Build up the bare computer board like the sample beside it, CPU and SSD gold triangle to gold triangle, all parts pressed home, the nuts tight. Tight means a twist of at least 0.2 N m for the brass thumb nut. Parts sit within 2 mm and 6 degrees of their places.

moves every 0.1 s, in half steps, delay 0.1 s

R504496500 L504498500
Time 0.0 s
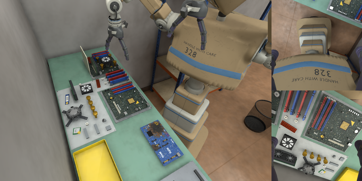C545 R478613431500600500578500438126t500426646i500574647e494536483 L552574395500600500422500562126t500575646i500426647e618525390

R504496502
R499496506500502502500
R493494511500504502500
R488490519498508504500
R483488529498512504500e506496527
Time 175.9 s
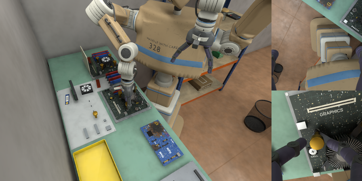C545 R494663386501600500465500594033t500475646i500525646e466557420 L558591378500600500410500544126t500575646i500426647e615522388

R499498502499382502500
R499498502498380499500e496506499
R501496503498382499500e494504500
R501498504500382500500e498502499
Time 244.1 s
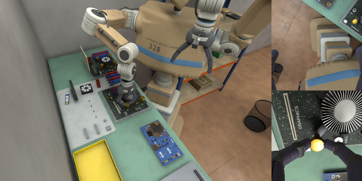C545 R494663386500600500594500535016t500484644i500517645e458569419 L558591378500600500410500544126t500575646i500426647e616522388

hold
Rt500522489i500466482
Rt500499500i500499500
R503494499t500498500i500502500
Rt500497500i500503500
hold
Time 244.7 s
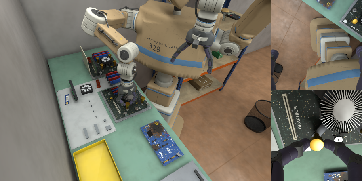C545 R494663386500600500594500534021t500481645i500519646e458569419 L558591378500600500410500544126t500575646i500426647e615522388

hold
R499488504t500496500i500504500
R499472504t500495501i500505500
R492464520500476500500
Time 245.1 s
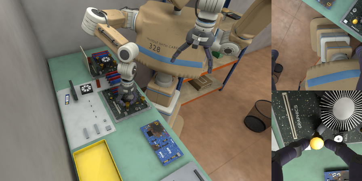C545 R494662386500600500594500534026t500479645i500521646e458568419 L558591378500600500410500544126t500575646i500426647e615522388

R473468552500434500500t500497501i500503501
R459478577500404500500
R453490586500392500500
R460500576500402500500
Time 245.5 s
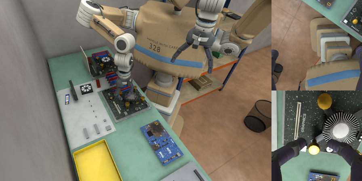C545 R489656395500600499573500568035t500474646i500525647e451562426 L558591378500600500410500544126t500575646i500426647e616522388

R473506554500430500500
R486506531501462503500
R496502513501484503500
hold
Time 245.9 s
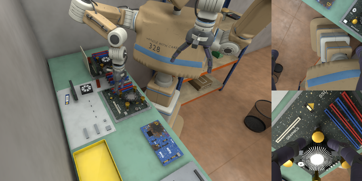C545 R483657407501600499528501596035t500474646i500526647e443561433 L558591378500600500410500544126t500575646i500426647e615522388

hold
hold
hold
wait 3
R502510501500494500500
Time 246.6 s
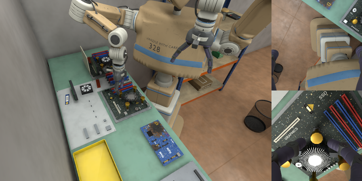C545 R482657407500600500526500596035t500474646i500526647e443561432 L558591378500600500410500544126t500575646i500426647e615522388

R502522501500490500500e503512490
R500526500e505512489
R501522503500498500500t500505500i500494500e500516492
R501514503t500511500i500488500
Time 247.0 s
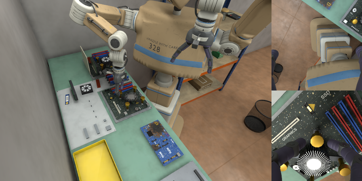C545 R482661407500600500522500598035t500474646i500526647e444562431 L558591378500600500410500544126t500575646i500426647e615522388

Rt500504500i500498499
Rt500512496i500481493
Rt500525487i500461478
Rt500538475i500447458
R500496500500508500500t500540472i500446453
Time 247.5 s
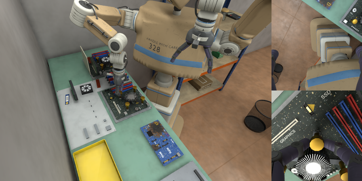C545 R483664407500600500522500598019t500482645i500517646e444564430 L558591378500600500410500544126t500575646i500426647e615522388

R500496500500548500500t500540472i500446453
R502494501500584500500
R502494501500566500500
R501496503500528500500
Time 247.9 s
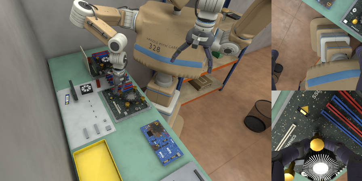C545 R482664407500600500551500586017t500484644i500517645e443565430 L558591378500600500410500544126t500575646i500426647e615522389

hold
hold
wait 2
R501494503
hold
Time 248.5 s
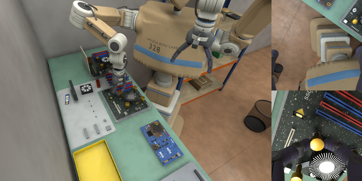C545 R482664407500600500560499580017t500484644i500517645e443566430 L558591378500600500410500544126t500575646i500426647e615522389

hold
Rt500522489i500466482
R501492503t500501500i500499500
Rt500498500i500502500
Rt500497500i500503500
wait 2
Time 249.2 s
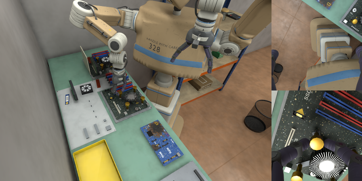C545 R483663407500600500561500579023t500480645i500520646e443565430 L558591378500600500410500544126t500575646i500426647e615522389

R499490502t500488500i500512500
R499476502t500475501i500525500
R481472509500488500500t500471501i500529500
R445476521500468500500t500480501i500522500e462478549
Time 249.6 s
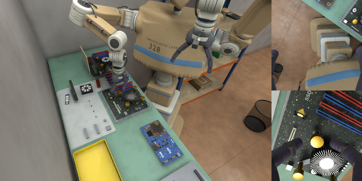C545 R482660407500600500560500580056t500462646i500535647e443564431 L558591378500600500410500544126t500575646i500426647e615522388

R410484533500450500500
R390492537498440499500t500497500
R383496541500436500500
R385498542499436502500t500499500
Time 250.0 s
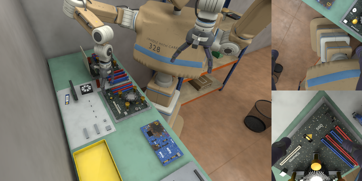C545 R462658414501600500527500596087t500448646i500551646e431562446 L558591378500600500410500544126t500575646i500426647e615522388

R385500540499434502500e460510588
R388504539499434502500e464526583
R399518536499440502500
R417540531501452503500
